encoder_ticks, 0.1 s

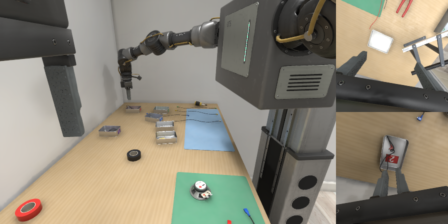R joints 90 38 -141 32 -56 41 79, 592 -614 101, 0 -1 -100, -32 95 -1, 17. L joints -29 135 27 113 -64 31 142, 448 426 354, 0 0 -100, 0 100 0, 110. Torso joints 787. Base. Camera 346 537 433, -2 -93 -36, -100 3 -3
3068,2482,442,2413,1412,2513,2942,17,1723,3581,2358,3336,1316,2399,3665,110,787,0,0,2048

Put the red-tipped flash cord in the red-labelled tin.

3014,2436,375,2297,1460,2620,2777,17,1722,3580,2357,3335,1316,2399,3665,110,787,0,0,2048
